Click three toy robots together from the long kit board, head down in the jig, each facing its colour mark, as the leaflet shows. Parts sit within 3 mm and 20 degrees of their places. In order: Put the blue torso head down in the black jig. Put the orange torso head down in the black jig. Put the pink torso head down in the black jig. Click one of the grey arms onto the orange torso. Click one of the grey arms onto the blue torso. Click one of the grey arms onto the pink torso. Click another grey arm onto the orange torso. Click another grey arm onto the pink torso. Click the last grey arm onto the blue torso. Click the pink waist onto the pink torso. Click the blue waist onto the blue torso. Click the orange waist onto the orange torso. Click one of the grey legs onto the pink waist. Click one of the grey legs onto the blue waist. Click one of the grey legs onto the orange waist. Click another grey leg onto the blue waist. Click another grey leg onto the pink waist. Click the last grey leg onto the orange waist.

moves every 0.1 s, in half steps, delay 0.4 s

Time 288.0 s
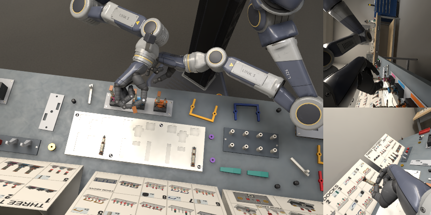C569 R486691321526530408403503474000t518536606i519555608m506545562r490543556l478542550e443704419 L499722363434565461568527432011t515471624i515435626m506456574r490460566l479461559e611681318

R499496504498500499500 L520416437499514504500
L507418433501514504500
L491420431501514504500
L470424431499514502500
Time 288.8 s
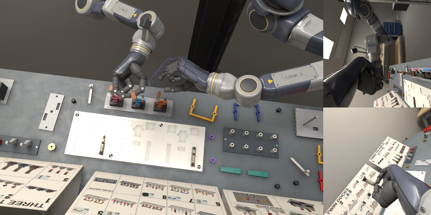C569 R486686326529517406404502471000t518536606i519555608m506545562r490543556l478542550e444709427 L508686338420558484542535417012t515472624i515435626m506456574r490460566l479461559e633647331

L479486492
L490492497498502499500
L496496501
L498500501
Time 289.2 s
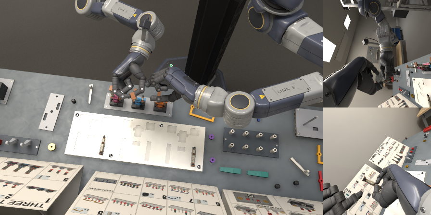C569 R485686325529518406404502471000t518536606i519555608m506545562r490543556l478542550e444709427 L498675327419558492534536413012t515472624i515435626m506456574r490460566l479461559e622647322

hold
hold
hold
L498504501501500502500
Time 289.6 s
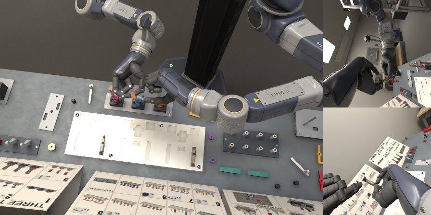C569 R486686326529517406404502471000t518536606i519555608m506545562r490543556l478542550e444709427 L495673326419558494532535412012t515472624i515435626m506456574r490460566l479461559e618646320

L494508500503498503500
L485514500503498503500
L477518500
L473518499500500500500
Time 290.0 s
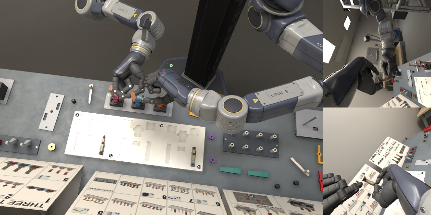C569 R486686326529517406404502471000t518536606i519555608m506545562r490543556l478542550e444709427 L495673325419558493532535412012t515472624i515435626m506456574r490460566l479461559e618647320

L475514501
L485508502
L495502503
hold
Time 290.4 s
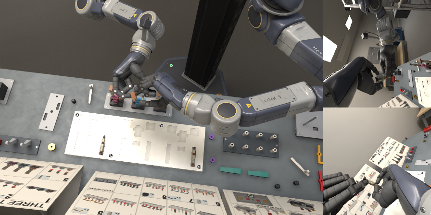C569 R486686326529518406404502471000t518536606i519555608m506545562r490543556l478542550e444709427 L491677325418557494532538413012t515472624i515435626m506456574r490460566l479461559e616650318

L501500504
hold
hold
Lt500495500i500505500
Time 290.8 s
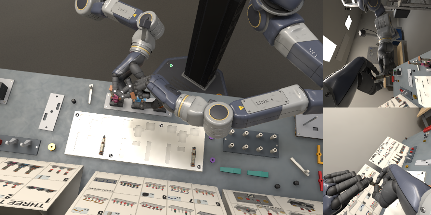C569 R486686326529517406404502471000t518536606i519555608m506545562r490543556l478542550e444709427 L488679324418557494533538413012t515472624i515435626m506456574r490460566l479461559e612652316

Li500506500
Lt500495500i501507500
Lt500496500i501507500
Lt500496500i501507500
Lt500496500i500501499
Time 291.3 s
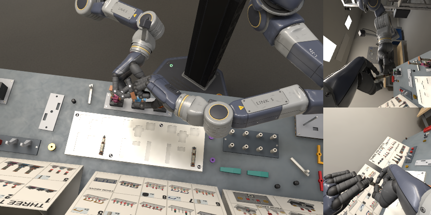C569 R486686326529517406404502471000t518536606i519555608m506545562r490543556l478542550e444709427 L488679325418557494533538413011t515472624i515435626m506456574r490460566l479461559e612652316

Lt500499499i501505498
Lt500494498i501510497m500500499r500500499l500500499
Lt501490496i502515495m500500497r500500497l500500497
Lt501487496i502515495l501500497
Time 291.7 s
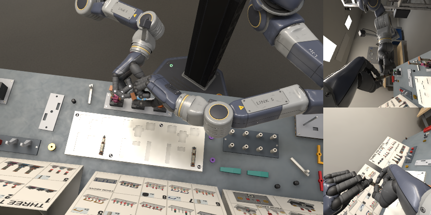C569 R486686326529518406404502471000t518536606i519555608m506545562r490543556l478542550e444709427 L488679325418557494533538413002t515466624i516442627m506456574r490460566l479461559e612652316

Lm500500497r500500497
Lm500500497r500500497l501499498
Lm500500497l501499498
Lm500500497r500500497l500500498
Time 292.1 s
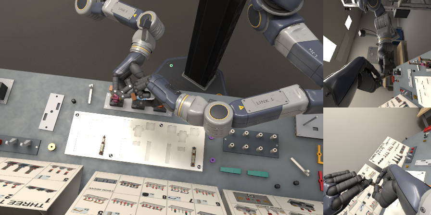C569 R486686325529518406404502471000t518536606i519555608m506545562r490543556l478542550e444709426 L488679325418557494533538413001t515466624i516444626m506456573r490460565l478461558e612652316

Lm500500497r500500497l500500498
Rt501505498i501495497
Rt500502499i500498499 Lm500500497r500499498l500499498
R499498504t500499500i500501500
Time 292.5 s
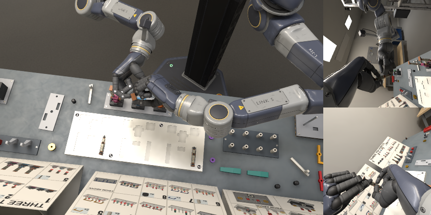C569 R486686325529518406404502471000t518536606i519555608m506545562r490543556l478542550e444709426 L488679325418557494533538413000t515466624i516444626m507456569r490460561l479460555e612652316

Rt500497500i500502500
Rt500496500i500504500 Lm500499498r499499499l500499499
Rt500494500i499507500m500500501r500499501l500500501
Rt500497500i499507500m500499505r500498504l500498504
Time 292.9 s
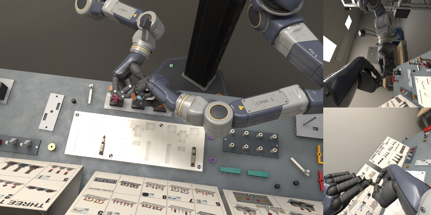C569 R486686325529518406404502471000t518536606i519555608m506545562r490543556l478542550e444709426 L488679325418557494533538413000t515466624i516444626m507456566r491460558l479460553e612652316

Rt500499500m500499506l501497504 Lm500500499r500499499
Rm500500506r500498506l500499504
Rm500500506r500500504l500500502
Rm500500505r500500503l500500502
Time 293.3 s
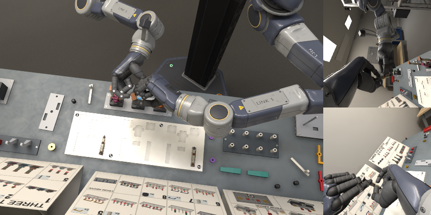C569 R485686326529517406404502471005t518532606i519559608m506545563r490543556l478542551e443709427 L488679324418557494533538413001t515466624i516444626m507455564r490459557l478459552e612652316

Rm500499504r500500502
Rr500500502l500500502
R500498506r500500502l500500502
R497498510m500500501r500500502
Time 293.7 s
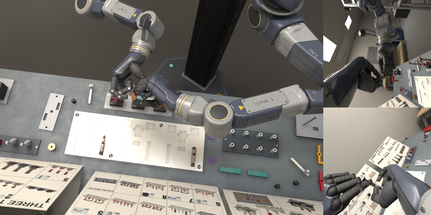C569 R485686326529517406404502471008t518531606i518563608m506544570r490541562l478540555e443709427 L488679325418557494533538413001t515466624i516444626m507455563r490458556l478458551e612652316

R496496515l501500502
R495496524
R492496529
R492494529l500499501e490496526
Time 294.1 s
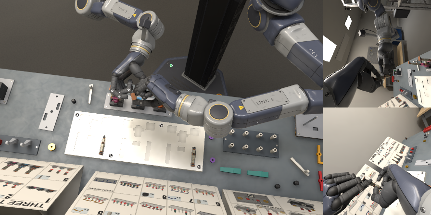C569 R485686326529517406404502471007t518531606i518563608m506543574r490541564l478540557e443709427 L488679325418557494533538413001t515466624i516444626m507455563r490458556l478458551e612652316

R493494525
R494496521
hold
R501498504
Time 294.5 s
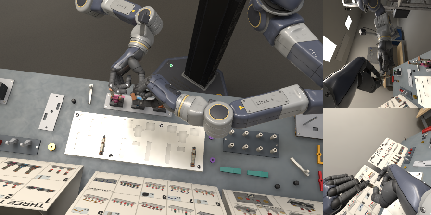C569 R484685330529518406404502471008t518531606i518563608m506543574r490541566l479540559e443710431 L488679325418557494533538413001t515466624i516444626m507455563r490458556l478458551e612652316

hold
hold
L500514500494506498500
L499532498486514498500
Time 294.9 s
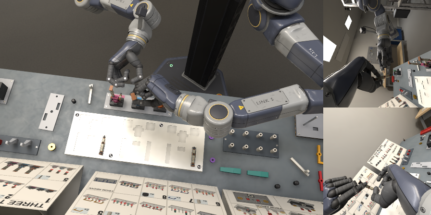C569 R483684334529517406404502471008t518531606i518563608m506543574r490541566l478539560e442710435 L488679325418557494533538413001t515466624i516444626m507455563r490458556l478458551e612652316

L498544491480518498500
L498552485476520497500
L499556489472520496500
L499560496472518496500
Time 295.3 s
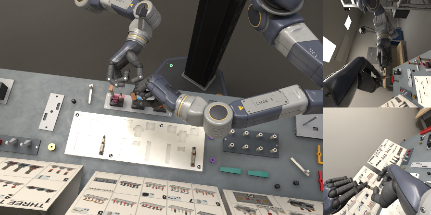C569 R483684334529517406404502471008t518531606i518563608m506543574r490541566l478539560e442710435 L488680324418557494531536412001t515466624i516444626m507455563r490458556l478458551e612652316

L500564500476520497500
L500566506480524496500
L500562535487524496500
L504556568491520495500
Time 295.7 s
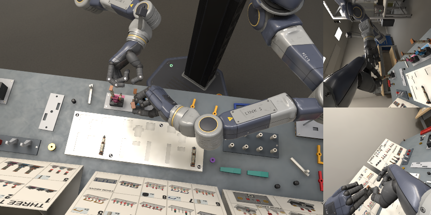C569 R483684334529518406404502471008t518531606i518563608m506543574r490541566l478539560e442710435 L488691322418558496518519403001t515466624i516444626m507455563r490458556l478458551e606655313

L507546585495516496500
L508540588496512499500
L507532577498508499500
L506524560498506499500
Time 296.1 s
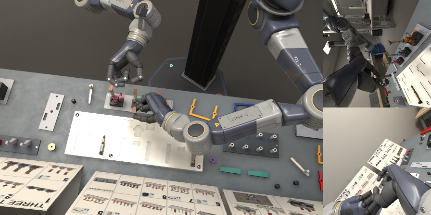C569 R483684334529518406404502471008t518531606i518563608m506543574r490541566l478539560e442710435 L488706324419559501501504400001t515466624i516444626m507455563r490458556l478458551e600659311

L503526534
L501530513501502498500
L499526502
L500518500
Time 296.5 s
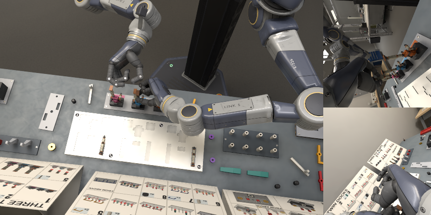C569 R483684334529517406404502471008t518531606i518563608m506543574r490541566l478539560e442710435 L489715342420560507492501400001t515466624i516444626m507455563r490458556l478458551e599662311

hold
L501504502
hold
hold
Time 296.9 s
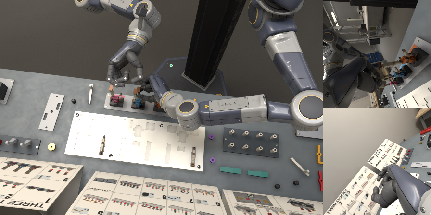C569 R483684334529517406404502471008t518531606i518563608m506543574r490541566l478539560e442710435 L489721347421561509490501401001t515466624i516444626m507455563r490458556l478458551e597665311

hold
hold
hold
L499500502500502500500
